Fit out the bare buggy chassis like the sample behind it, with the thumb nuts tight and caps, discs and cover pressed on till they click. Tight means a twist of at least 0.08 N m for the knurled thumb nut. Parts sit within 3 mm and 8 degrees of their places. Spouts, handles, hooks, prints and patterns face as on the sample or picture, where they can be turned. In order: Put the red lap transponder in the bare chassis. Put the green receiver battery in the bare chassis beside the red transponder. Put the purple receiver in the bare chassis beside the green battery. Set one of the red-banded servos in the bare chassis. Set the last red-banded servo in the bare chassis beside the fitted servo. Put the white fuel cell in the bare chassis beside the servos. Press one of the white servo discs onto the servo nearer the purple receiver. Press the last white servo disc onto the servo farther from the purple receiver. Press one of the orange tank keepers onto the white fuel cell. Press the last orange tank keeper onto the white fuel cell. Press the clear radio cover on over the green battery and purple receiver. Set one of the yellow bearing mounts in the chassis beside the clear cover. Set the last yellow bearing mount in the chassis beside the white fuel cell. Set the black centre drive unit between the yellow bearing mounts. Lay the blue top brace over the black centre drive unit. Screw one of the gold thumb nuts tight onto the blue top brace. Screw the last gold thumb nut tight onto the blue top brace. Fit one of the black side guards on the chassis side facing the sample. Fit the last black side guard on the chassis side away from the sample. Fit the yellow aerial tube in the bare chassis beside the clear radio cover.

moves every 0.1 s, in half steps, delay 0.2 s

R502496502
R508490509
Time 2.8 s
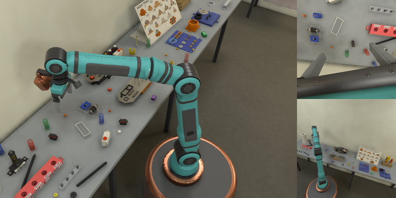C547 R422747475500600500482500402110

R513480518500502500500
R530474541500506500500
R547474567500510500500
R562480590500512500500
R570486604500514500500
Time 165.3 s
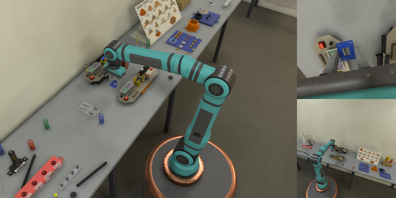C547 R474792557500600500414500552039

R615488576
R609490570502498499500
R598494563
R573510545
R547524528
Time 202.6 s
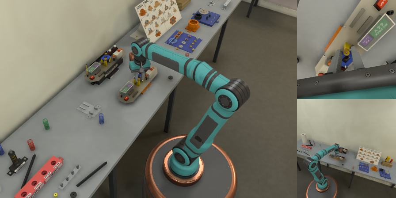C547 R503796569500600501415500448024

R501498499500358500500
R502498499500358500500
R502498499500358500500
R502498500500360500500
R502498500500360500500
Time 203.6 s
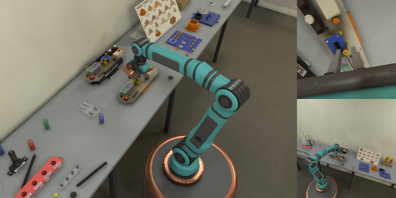C547 R503796569499600500585501447024

hold
R502498499500494500486
hold
hold
hold
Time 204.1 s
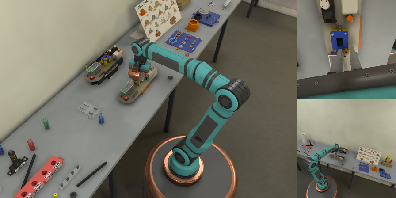C547 R503796569499600500595501468015

R504498499500508500500
R504498499500544500495
R504498499500586500500
R504498498500618500500
R503498498500632500500
R504498499500638500500
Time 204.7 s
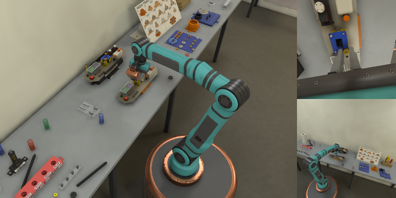C547 R503796569499600500582501442014

R504498498500638500500
R505498498498638499500
R505498497498638499500
R504498496498638500500
R504498496500638500500
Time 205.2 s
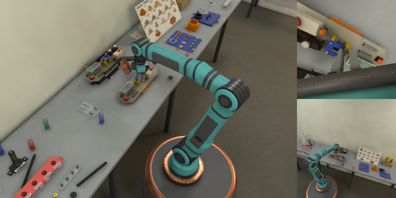C547 R503797570499600500499500400014

R503498497500640500500
R501498497500640500500
R502498499500640500500
R500498500500636500500
R503498499500636500500
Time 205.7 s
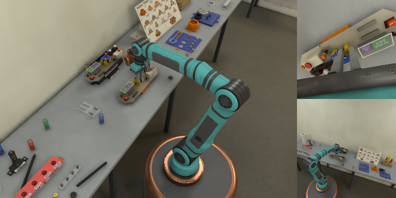C547 R503797569500600500415500447015

R502498499500638500500
R502498498500638500500
R502498500500638500500
R504498499500636500500
R504498500500636500500
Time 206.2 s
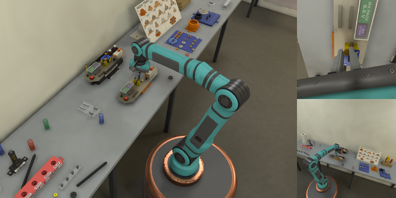C547 R503797569499600500413499550015

R504498499497638500500
R504498498497638500500
R504498497498638499500
R503498497498630499500
R502498496498592500500
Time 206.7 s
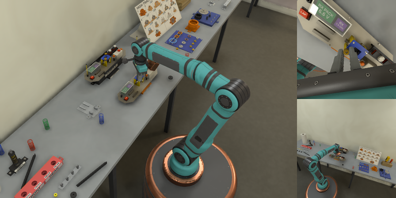C547 R503797570499600501493499600015

R502498498498552500500
R501498498
hold
hold
hold
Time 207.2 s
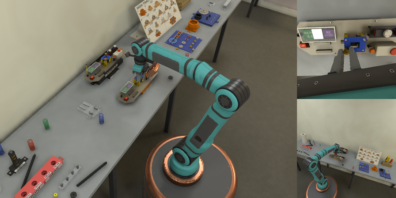C547 R503797569499600500534500594014

R501498497500518500500
R501498497500534500500
R501498497500534500500
hold
hold
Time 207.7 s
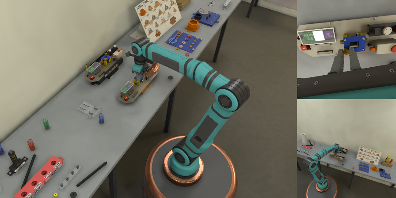C547 R503797569500600500545500590014

hold
hold
R501498497500500500510
hold
hold
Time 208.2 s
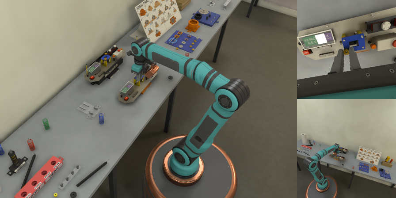C547 R503797569500600500550500587016

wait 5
R503498501
hold
hold
hold
R504482502
R508466509500496500500
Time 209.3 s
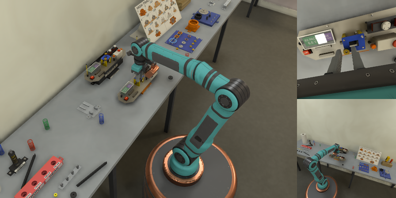C547 R503797569500600500550500587024

R523462533500484500500
R542472561500472500505
R559484589500460500500
R571494606500452500500
R577498615500448500500
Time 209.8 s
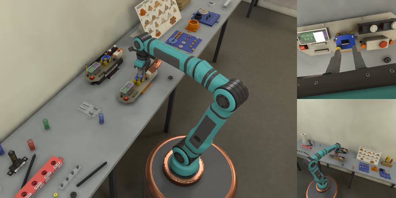C547 R508791578500600500538500593029

R579500619502446499500
R580500618502446500500
R580500619502446500500
R580500620502446498500
R580500620502446498500
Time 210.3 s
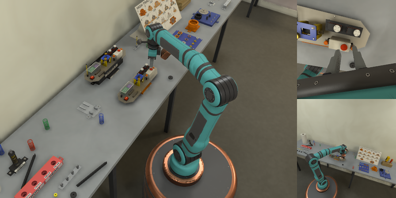C547 R526791605499600499497501600029

R579500620502446498500
R579500619502446498500
R579500619502446499500
R579500620503446499500
R579500619501446498500
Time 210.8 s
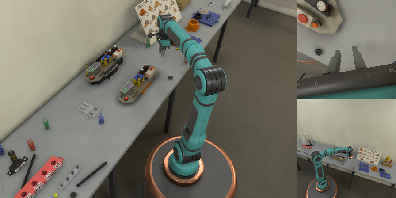C547 R540791627499600500462500593029

R579500618501446498500
R579500617501446498500
R578504617500448500500
R575518613500450500500
R569536604501454499500
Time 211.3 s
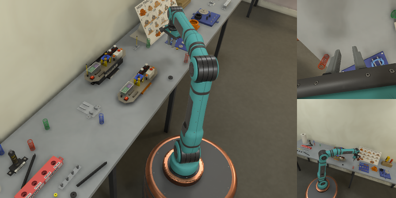C547 R556792652500600499430500572029

R556558581503462500500
R540574555503472500500
R523576530
R511568514502492499500
R505544504
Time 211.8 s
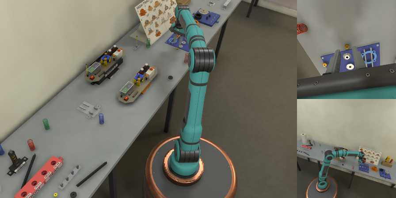C547 R567804669500600500414500552029

hold
hold
hold
hold
R502508499
R504516500
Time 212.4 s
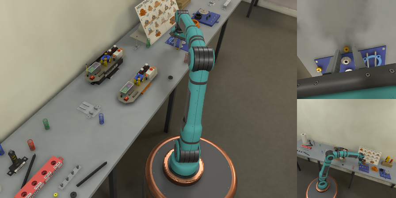C547 R567810669500600500414500550029

R504524500
R504522500
R503514498
hold
hold
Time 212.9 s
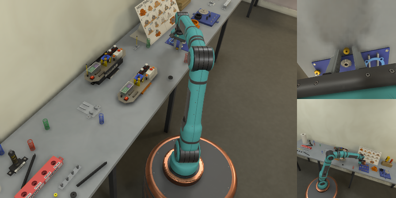C547 R567814670500600500414500550029

R502498499500500500481
hold
hold
R501498497
hold
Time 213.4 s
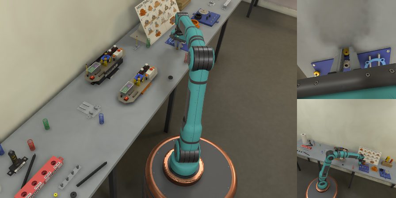C547 R568814670500600500414500550014

R501498497500500500495
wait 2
R501478497500500500492
R499454494500494500500
R489422481501478502500
R478402466501458502500
R463406447500432500500
R453426434500414500500
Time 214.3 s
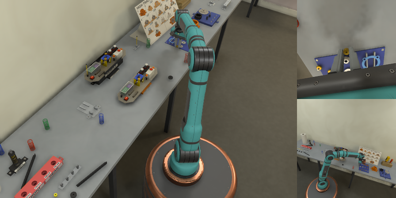C547 R565802667500600500407500537014

R448452425498402501500
R447472423498400500500
R447486422500398502500
R446492422500398502500
R446492422500396502500
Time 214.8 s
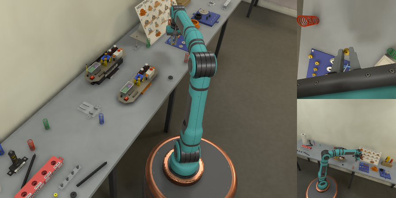C547 R554794652500600500405500468014

R444494422500396500500
R445494422500396500500
R444494421499398502500
R445494421498398501500
R445494421498398501500
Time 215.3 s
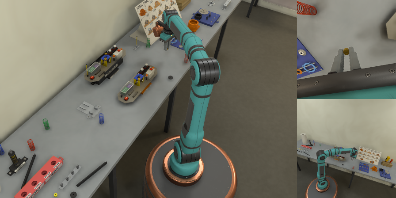C547 R543794637500600501446501416014

R445494422498398501500
R445494422500396500500
R446494422500396500500
R446494422500396502500
R445494421498398502500
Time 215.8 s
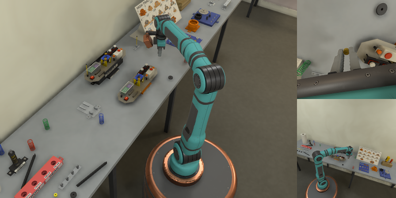C547 R530793620501600501525501403014

R445494422497398501500
R444494421498398499500
R445494423500398500500
R446492421499396501500
R447494422498396501500
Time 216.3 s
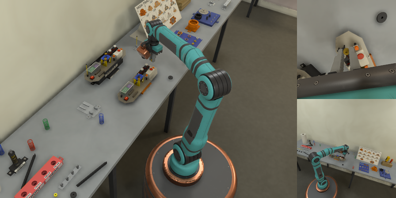C547 R518792604501600501584500446014

R447494422498396501500
R445494422500398500500
R447494425500402500500
R451496430498410500500
R463502446498430502500
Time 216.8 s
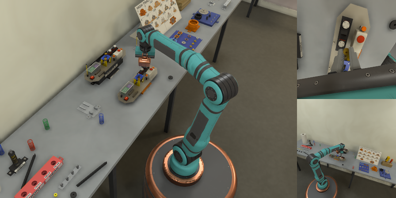C547 R508791589501600501599499510014

R476508463498452501500
R488506481499474502500
hold
hold
hold
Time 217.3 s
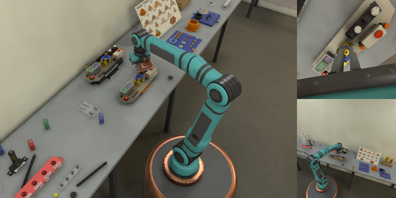C547 R502792582500600500590500543014

hold
R503506499
R503512499
R501516498
R501514498
R501512498
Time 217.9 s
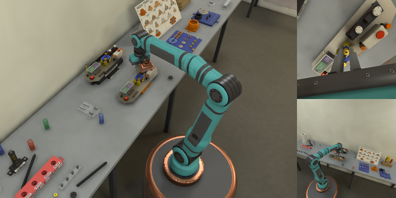C547 R502794582500600500590500543014

R503510499
R503506499
hold
hold
R503502499500546500504
R503502499500592500500
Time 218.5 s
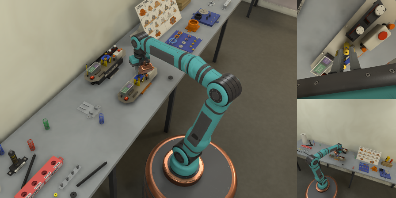C547 R502796582500600500590500543014

R503502499500626500500
R502502499500638500500
R502502498500642500500
R502502500500644500500
R504502499500644500500
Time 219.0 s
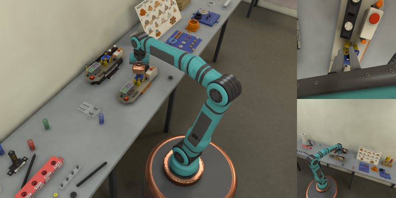C547 R502796582500600500594500466014

R503502498500644500500
R504502499500644500500
R504502498500644500500
R503502499500644500500
R504502499500644500500
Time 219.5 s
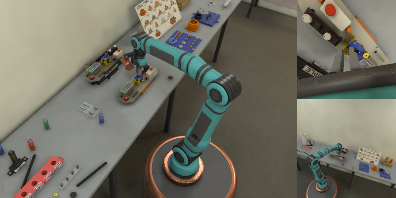C547 R502796582500600500529500404014

R504502498500642500500
R503502497500642500500
R504502498499644498500
R503502498499644498500
R503502497499644499500
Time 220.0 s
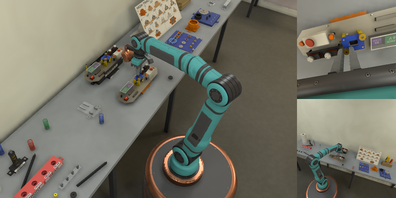C547 R502796582499600500434500425014

R504500498500644500500
R503500497500644500500
R502500496498644500500
R502500496498644500500
R503500497498644499500
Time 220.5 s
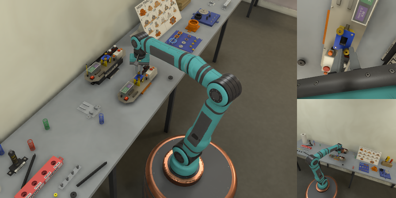C547 R502796582499600500402499519014

R503500496499644498500
R502500496499644498500
R502500497498642499500
R502500496498642499500
R501500498498644499500
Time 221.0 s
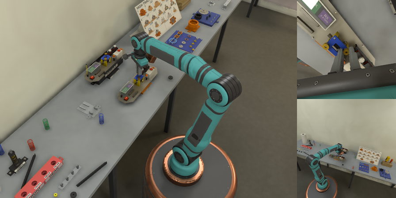C547 R502796582500600500465500594014

R502500498498636500500
R502500498500598500500
R501500497500554500500
hold
hold
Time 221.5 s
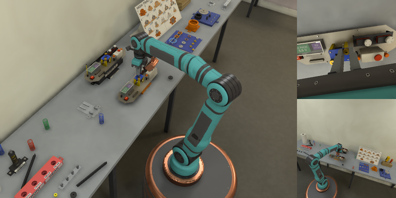C547 R502796582500600500551500586014

hold
hold
R502500499500454500510
R502500499500408500500
R502500499500372500500
